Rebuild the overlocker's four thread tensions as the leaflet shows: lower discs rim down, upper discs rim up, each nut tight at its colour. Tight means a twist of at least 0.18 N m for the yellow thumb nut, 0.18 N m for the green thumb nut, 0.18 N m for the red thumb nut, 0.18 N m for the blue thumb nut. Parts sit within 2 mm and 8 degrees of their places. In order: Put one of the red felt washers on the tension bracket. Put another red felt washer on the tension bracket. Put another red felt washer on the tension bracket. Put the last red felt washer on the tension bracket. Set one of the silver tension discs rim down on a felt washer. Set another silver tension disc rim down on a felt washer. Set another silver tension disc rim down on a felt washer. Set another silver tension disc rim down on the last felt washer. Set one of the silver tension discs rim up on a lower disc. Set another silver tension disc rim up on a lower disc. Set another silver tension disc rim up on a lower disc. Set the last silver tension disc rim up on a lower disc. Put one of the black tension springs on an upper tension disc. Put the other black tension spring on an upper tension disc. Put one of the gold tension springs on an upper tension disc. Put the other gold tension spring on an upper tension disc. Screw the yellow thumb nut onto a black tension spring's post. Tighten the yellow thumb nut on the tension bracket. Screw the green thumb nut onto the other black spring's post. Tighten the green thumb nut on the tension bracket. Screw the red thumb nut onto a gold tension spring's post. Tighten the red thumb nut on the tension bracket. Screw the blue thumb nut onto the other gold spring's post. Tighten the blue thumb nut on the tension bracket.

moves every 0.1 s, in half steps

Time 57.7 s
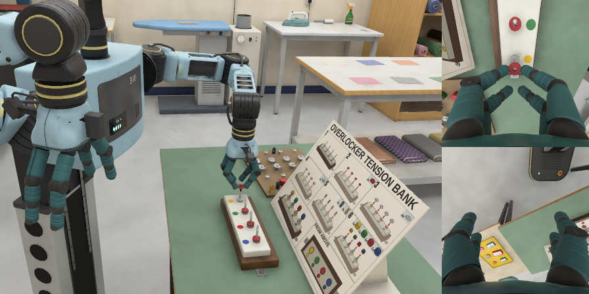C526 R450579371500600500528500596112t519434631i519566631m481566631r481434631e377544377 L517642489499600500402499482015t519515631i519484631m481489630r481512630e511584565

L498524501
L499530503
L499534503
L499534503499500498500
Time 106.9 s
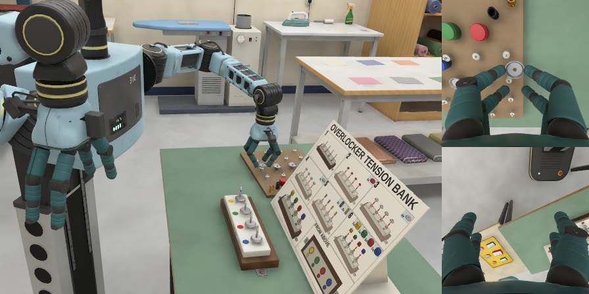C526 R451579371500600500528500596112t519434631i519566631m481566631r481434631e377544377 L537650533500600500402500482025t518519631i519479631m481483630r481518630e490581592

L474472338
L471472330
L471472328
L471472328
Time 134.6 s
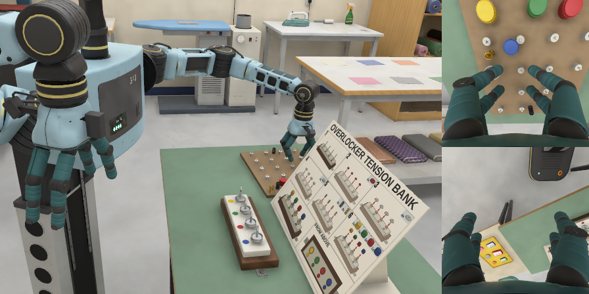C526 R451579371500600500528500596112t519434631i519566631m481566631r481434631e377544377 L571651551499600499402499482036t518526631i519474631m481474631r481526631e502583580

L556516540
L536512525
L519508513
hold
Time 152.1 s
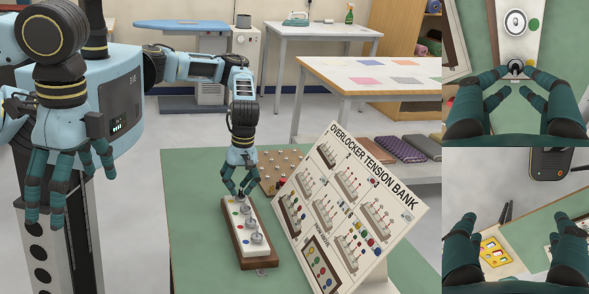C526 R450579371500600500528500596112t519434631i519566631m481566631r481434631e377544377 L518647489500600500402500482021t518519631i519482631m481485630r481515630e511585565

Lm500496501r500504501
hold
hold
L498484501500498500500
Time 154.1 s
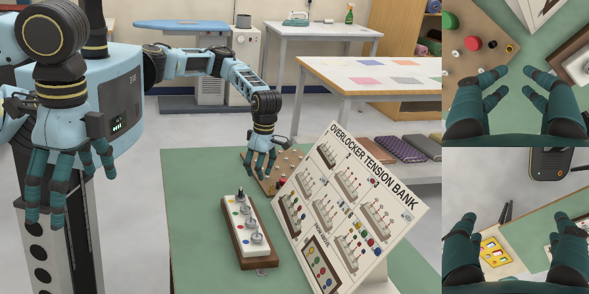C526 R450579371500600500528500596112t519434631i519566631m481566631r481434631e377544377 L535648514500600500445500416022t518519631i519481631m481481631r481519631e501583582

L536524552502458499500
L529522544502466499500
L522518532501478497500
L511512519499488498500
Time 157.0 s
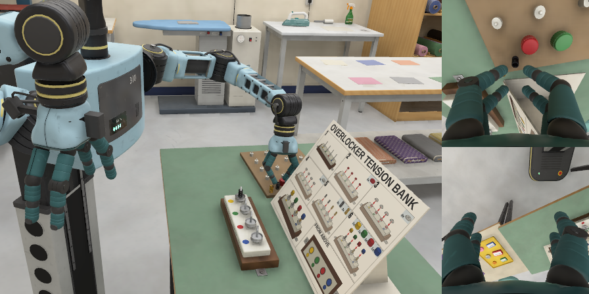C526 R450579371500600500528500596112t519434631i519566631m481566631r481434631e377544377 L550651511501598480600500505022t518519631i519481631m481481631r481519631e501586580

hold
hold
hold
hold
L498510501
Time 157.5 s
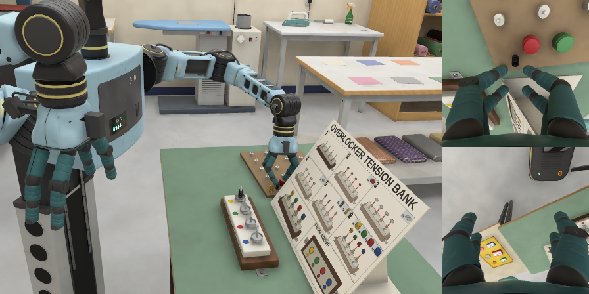C526 R450579371500600500528500596112t519434631i519566631m481566631r481434631e377544377 L550651511501598479600500508022t518519631i519481631m481481631r481519631e501586581

L498522501502500499500
L498530501
L498532501t500495500i500504500m500504500r500496500
L498526501
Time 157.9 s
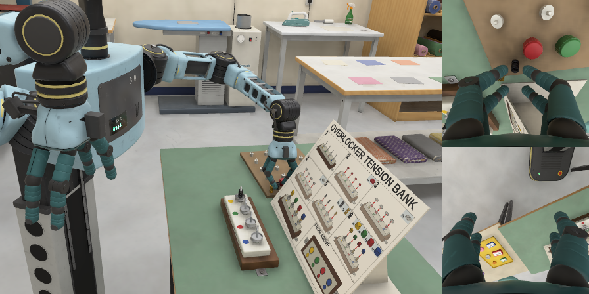C526 R451579371500600500528500596112t519434631i519566631m481566631r481434631e377544377 L550655511502598480600500508020t518518631i519482631m481482631r481518631e501587580

L498520501t500495500i500504500m500504500r500496500
Lt500496500i500504500m500504500r500496500
Lt500497500i500504500m500504500r500496500
Lt500499500i500502500m500502500r500498500
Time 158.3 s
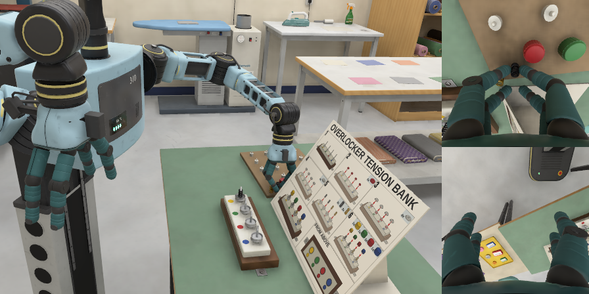C526 R450579371500600500528500596112t519434631i519566631m481566631r481434631e377544377 L550658511502598480600500508011t518513631i519486631m481487631r481513631e501588580

Lt500498499i500504499m500503499r500497499
L498500501i500504498
Lt500496499i500506498m500504499r500496499
Li500505498
hold
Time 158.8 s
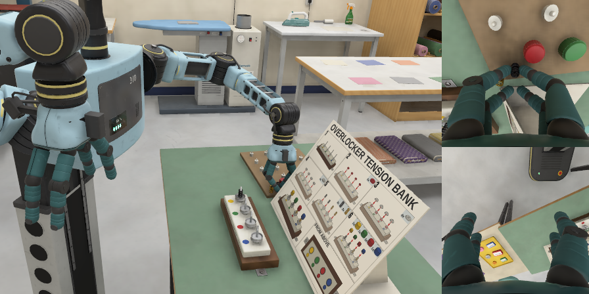C526 R450579371500600500528500596112t519434631i519566631m481566631r481434631e377544377 L550658511502598480600500508009t518512631i519487631m481491630r481510630e501588580

L498498501
L498486501
L494472501500502500500
L480462500500514500500e494482512
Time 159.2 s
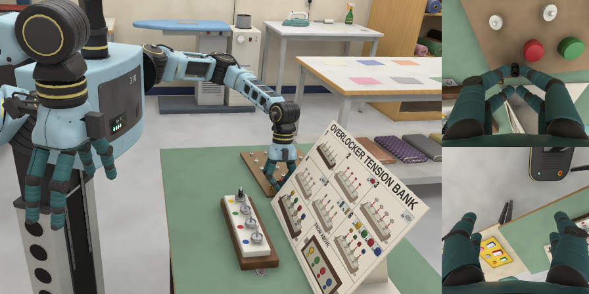C526 R451579371500600500528500596112t519434631i519566631m481566631r481434631e377544377 L550657511502598480600500508009t518512631i519487631m481492630r481509630e501588580

L460458499500532500500e492478515
L432460497500558500500
L409462494500584500500
L392464491501610502500
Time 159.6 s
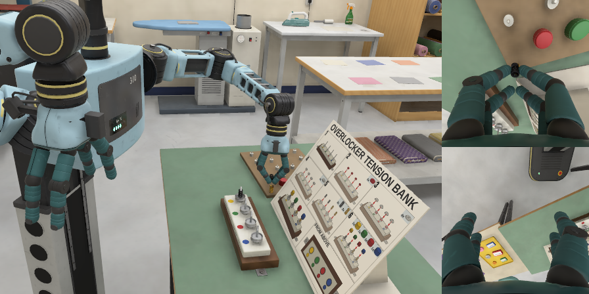C526 R450579371500600500528500596112t519434631i519566631m481566631r481434631e377544377 L541650510497598480599499483009t518512631i519487631m481492630r481509630e499585583

L383464487499628503500
L384466480499640503500
L391466472499644503500
L405468463501646502500e536498459
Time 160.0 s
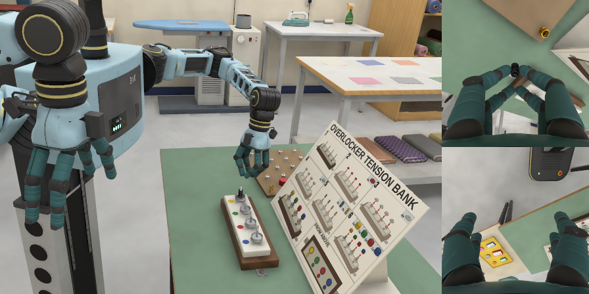C526 R450579371500600500528500596112t519434631i519566631m481566631r481434631e377544377 L524645507485598487564499423009t518512631i519487631m481492630r481508630e499584583

L420468454501646502500e549496439
L439470442501646502500e559494419
L458470434501646502500
L480472425501646502500
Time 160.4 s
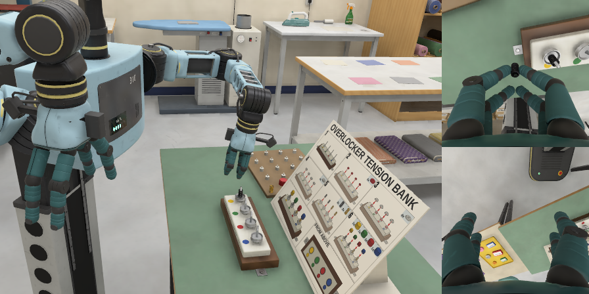C526 R450579371500600500528500596112t519434631i519566631m481566631r481434631e377544377 L514641500480598500500500400009t518512631i519487631m481492630r481508630e508583572

L497472419500646500500
L515478411500644500500
L527482408498638501500
L534490413498622501500
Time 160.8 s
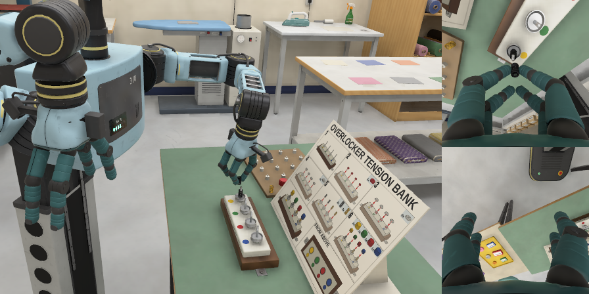C526 R450579371500600500528500596112t519434631i519566631m481566631r481434631e377544377 L515636486487598516422500437009t518512631i519487631m481492630r481508630e516582553

L535494424498600501500
L527500445499570498500
L519504465499542498500
L511504481499522498500
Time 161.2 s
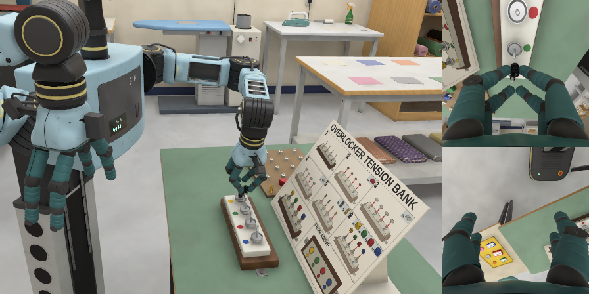C526 R450579371500600500528500596112t519434631i519566631m481566631r481434631e377544377 L520636475495598521402500478009t518512631i519487631m481492630r481508630e518581540

L506502493
hold
hold
L499500503497500499500
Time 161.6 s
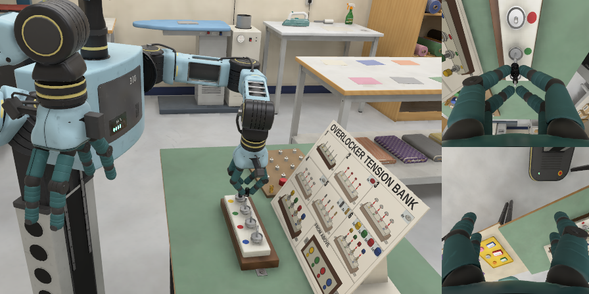C526 R450579371500600500528500596112t519434631i519566631m481566631r481434631e377544377 L521636474496598521402500482009t518512631i519487631m481492630r481508630e518581539

hold
hold
L497502504
L496504502
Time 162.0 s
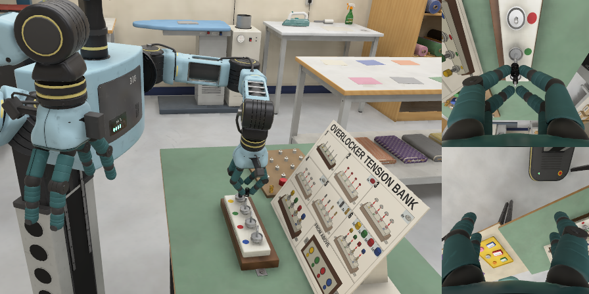C526 R450579371500600500528500596112t519434631i519566631m481566631r481434631e377544377 L521637474496598520402500482009t518512631i519487631m481492630r481508630e518581540

L496508502
L498508501
L499510503
L499510503
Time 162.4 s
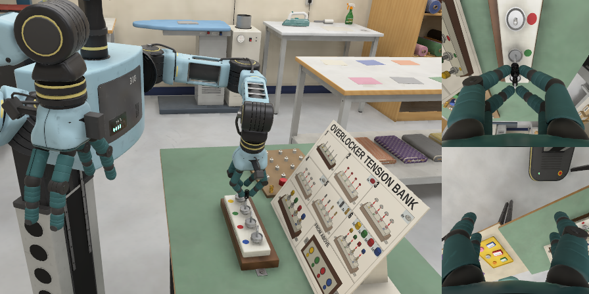C526 R450579371500600500528500596112t519434631i519566631m481566631r481434631e377544377 L520638474496598520402500482009t518512631i519487631m481492630r481508630e518582539

L499514503
L499516503
L499520503
L499524503
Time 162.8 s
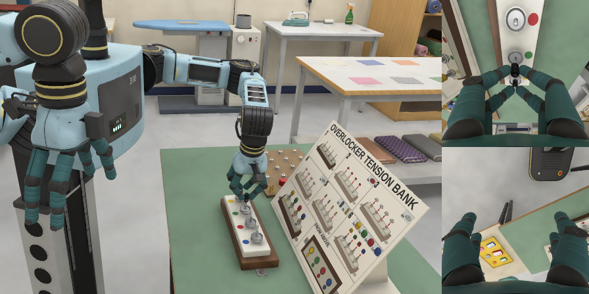C526 R450579371500600500528500596112t519434631i519566631m481566631r481434631e377544377 L521640474496598520402500482009t518512631i519487631m481492630r481508630e518583539

L499528503
L497528504
L497524504
L499518503t500497499i500503499
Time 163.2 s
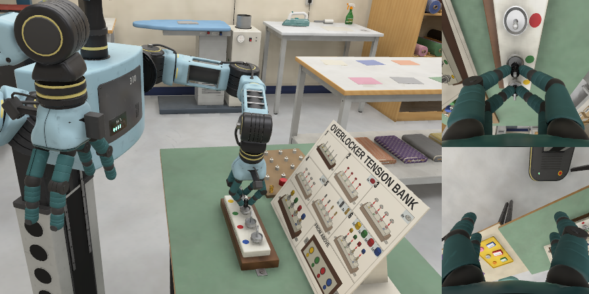C526 R450579371500600500528500596112t519434631i519566631m481566631r481434631e377544377 L520645474496598520402500482009t518512631i519487631m481492630r481508630e518585539

Lt500499500i500501500
Lt500501500i500499500m500499500r500501500
Lt500503500i500497500m500496500r500504500
Lt500505500i500495500m500494500r500506500
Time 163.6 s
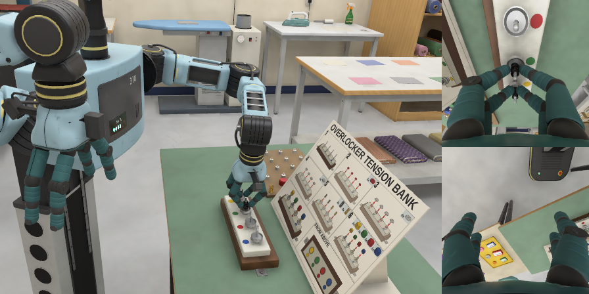C526 R450579371500600500528500596112t519434631i519566631m481566631r481434631e377544377 L521646474496598520402500482013t518514631i519485631m481490630r481510630e518585539

Lt500507500i500494500m500492501r500508501
Lt500505500i500497500m500493501r500507501
Lt500502500m500495501
Lm500497501r500503501
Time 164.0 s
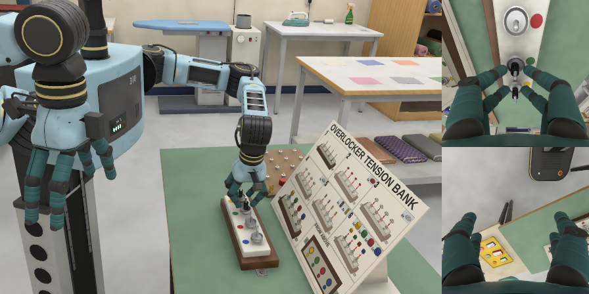C526 R450579371500600500528500596112t519434631i519566631m481566631r481434631e377544377 L521646474496598520402500482023t518519631i519481631m481482631r481518631e518585539

hold
hold
Lm500499500
hold
L497500504
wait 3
L500490509i500501500
L501478517
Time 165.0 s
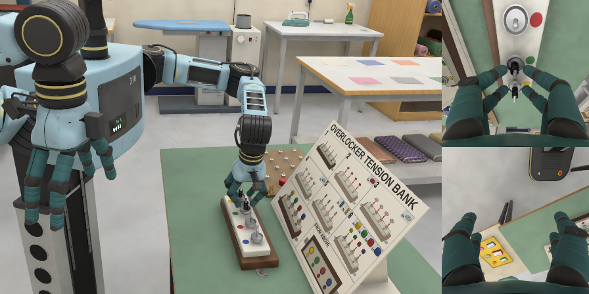C526 R450579371500600500528500596112t519434631i519566631m481566631r481434631e377544377 L520646475496598520402500482022t518519631i519481631m481481631r481519631e518585540

L505462539497502499500
L510452564493502499500
L520454590490504498500
L533466606486504498500
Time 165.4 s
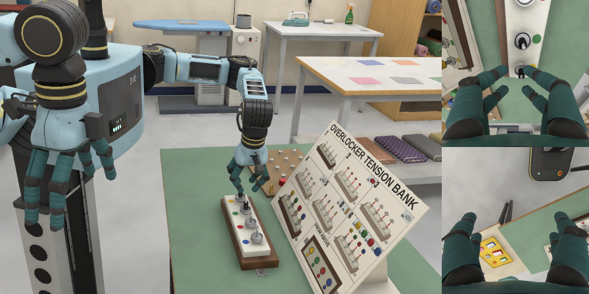C526 R450579371500600501528499596112t519434631i519566631m481566631r481434631e377544377 L522640482497599517401500483022t518519631i519482631m481481631r481519631e517582549

L548496619484506499500
L559528625481506498500e447502631
L571552621483508497500e444506615
L576560610483506497500
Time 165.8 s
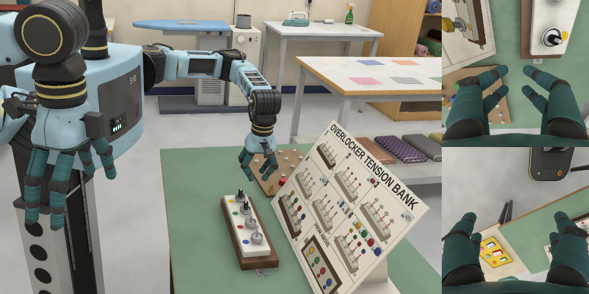C526 R450579371500600501528499596112t519434631i519566631m481566631r481434631e377544377 L530642500499600507401500486022t518519631i519482631m481481631r481519631e509582570

L574556591486506498500
L566548573490504498500
L548538550
L533528533496502497500
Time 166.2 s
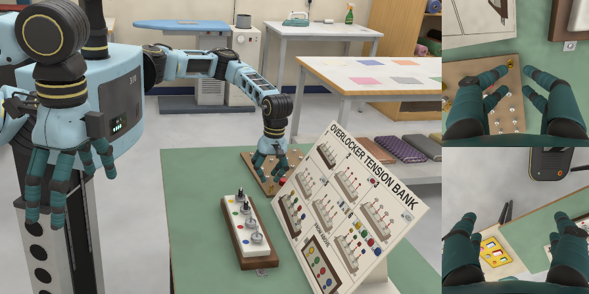C526 R451579371500600500528500596112t519434631i519566631m481566631r481434631e377544377 L542651513499600501401499489021t518519631i519482631m481481631r481519631e504584578

hold
L506508508
hold
hold
hold
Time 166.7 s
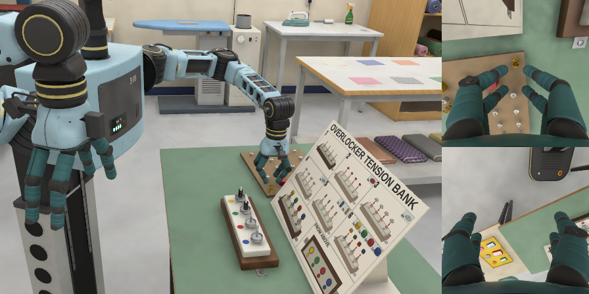C526 R450579371500600500528500596112t519434631i519566631m481566631r481434631e377544377 L543652515500600500401500490021t518519631i519482631m481481631r481519631e503584579

hold
hold
hold
L499498498
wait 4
L498510501
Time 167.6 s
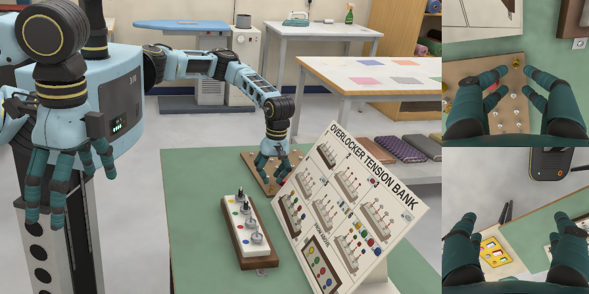C526 R450579371500600500528500596112t519434631i519566631m481566631r481434631e377544377 L544652515500600500401500490021t518519631i519482631m481481631r481519631e503584578

L498520501
L498528501
L498528501t500494500i500505500m500505500r500495500
L498524501
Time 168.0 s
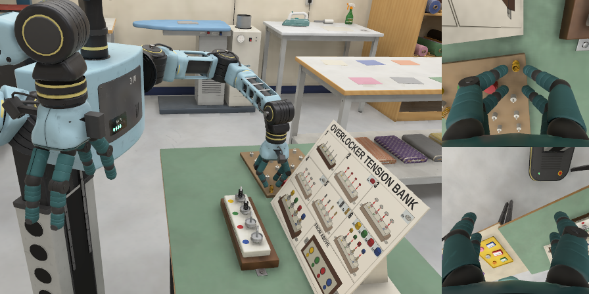C526 R450579371500600500528500596112t519434631i519566631m481566631r481434631e377544377 L544656514500600500401500489020t518518631i519482631m481482631r481518631e503586578

L498518501t500494500i500505500m500505500r500495500
Lt500496500i500505500m500505500r500495500
Lt500497499i500504499m500504499r500496499
Lt500496498i500505498m500504498r500495498
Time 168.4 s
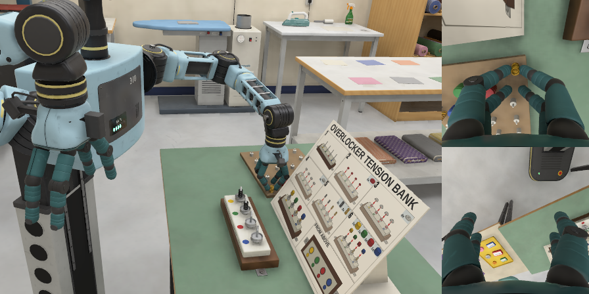C526 R450579371500600500528500596112t519434631i519566631m481566631r481434631e377544377 L544658514500600500401500490009t518512632i519487631m481488631r481512631e504586578

Lt500495498i500506498m500504498r500495498
hold
hold
L498484501
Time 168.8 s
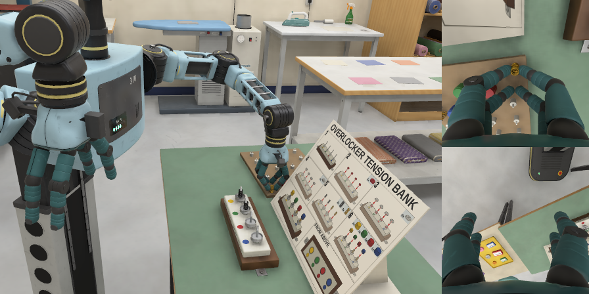C526 R450579371500600500528500596112t519434631i519566631m481566631r481434631e377544377 L544658514500600500401500490008t518511631i519487631m481491629r481508629e503586578

L495470498
L484458490
L468452475
L450450455501498502500
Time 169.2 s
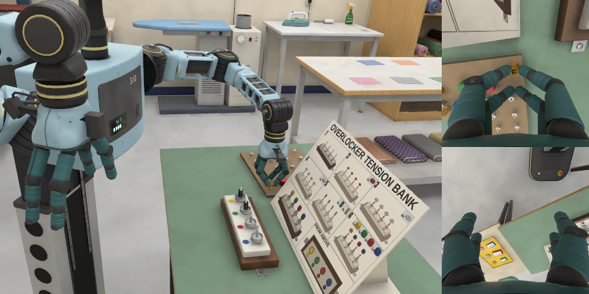C526 R451579371500600500528500596112t519434631i519566631m481566631r481434631e377544377 L543654514500600500401500489008t518511631i519487631m481491629r481507629e503585578

L433448434
L420444405501496502500
L411440383500496500500e544486430
L417438362498494501500e554486399
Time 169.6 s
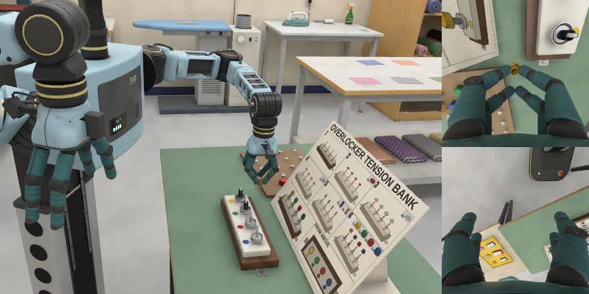C526 R450579371500600500528500596112t519434631i519566631m481566631r481434631e377544377 L531644500500600500401500488008t518511631i519487631m481491629r481507629e508584572

L428442348498494501500e556484376
L447454337498494501500
L465470328498494501500
L487484333
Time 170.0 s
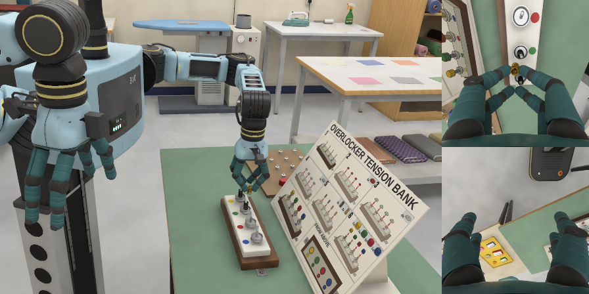C526 R450579371500600500528500596112t519434631i519566631m481566631r481434631e377544377 L522637475500600500401500485008t518511631i519487631m481491629r481507629e516581551

L503492344498496501500
L515496369
L519498396497496499500
L517502428
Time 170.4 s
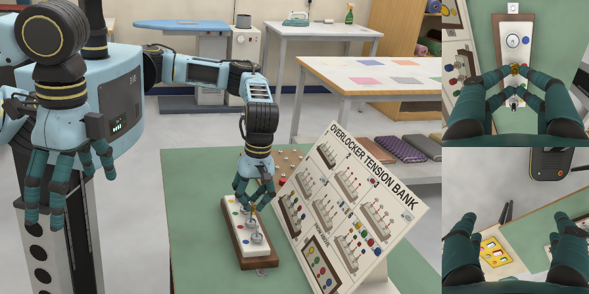C526 R450579371500600500528500596112t519434631i519566631m481566631r481434631e377544377 L524636452499600501402499483008t518511631i519487631m481491629r481507629e518581528

L514504456
L509504478
hold
hold
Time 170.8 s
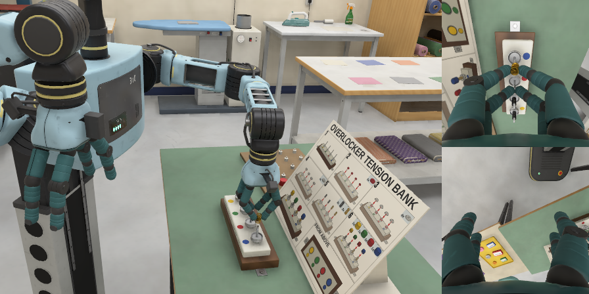C526 R450579371500600500528500596112t519434631i519566631m481566631r481434631e377544377 L526636446499600500402499482008t518511631i519487631m481491629r481507629e517581522

hold
L499500503499500498500
hold
hold
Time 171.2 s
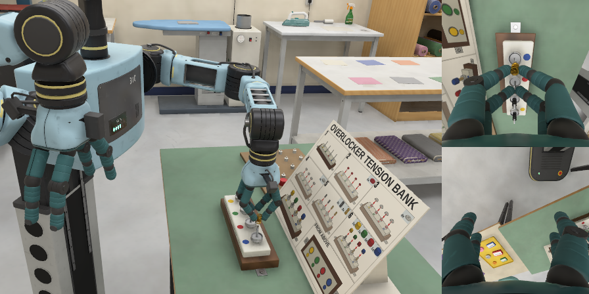C526 R450579371500600500528500596112t519434631i519566631m481566631r481434631e377544377 L526636446500600500402500482008t518511631i519487631m481491629r481507629e517581522

L499502503
L499506503
L497508504t500497499i500507497
L497510504
L497510504
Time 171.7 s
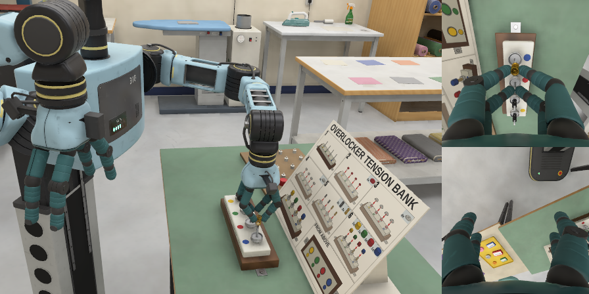C526 R450579371500600500528500596112t519434631i519566631m481566631r481434631e377544377 L526637446500600500402500482008t518511631i519487631m481491629r481507629e517582522

L499510503
L499512503
L499514503
L499520503
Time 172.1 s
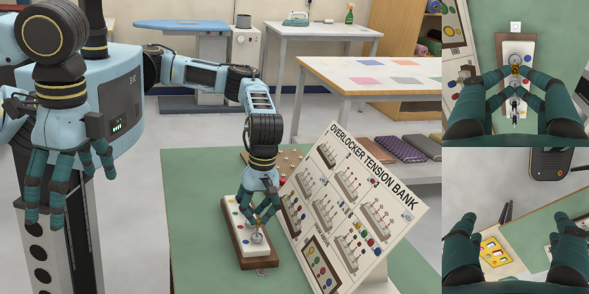C526 R450579371500600500528500596112t519434631i519566631m481566631r481434631e377544377 L526639446500600500402500482008t518512631i519488631m481491629r481507629e516583522

L499524503
L499528503
L499528503
L499524503
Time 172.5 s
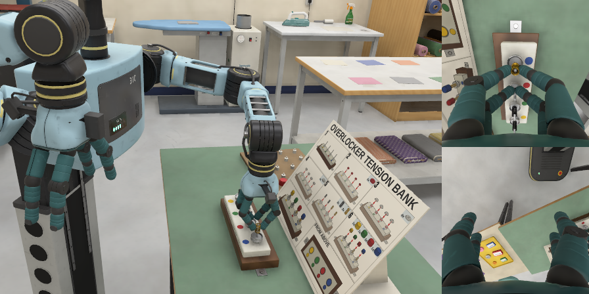C526 R450579371500600500528500596112t519434631i519566631m481566631r481434631e377544377 L526644446500600500402500482008t518512631i519488631m481491629r481507629e516585522

L499518503t500497499i500505498
Lt500499500i500502500
Lt500501500i500499500m500499500r500501500
Lt500503500i500497500m500496500r500504500
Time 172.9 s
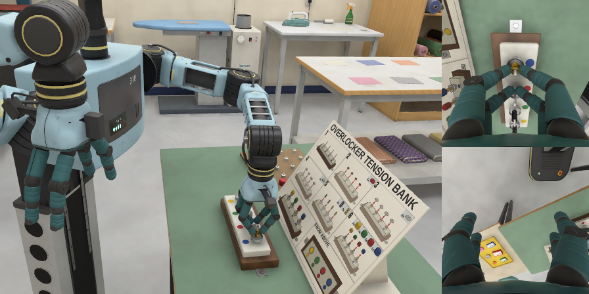C526 R450579371500600500528500596112t519434631i519566631m481566631r481434631e377544377 L526646446500600500402500482009t518512631i519487631m481491629r481507629e516586522

Lt500505499i500495499m500494500r500506500
Lt500506500i500494500m500494501r500508501
Lt500504500i500497500m500494501r500507501
Lm500496501r500506501
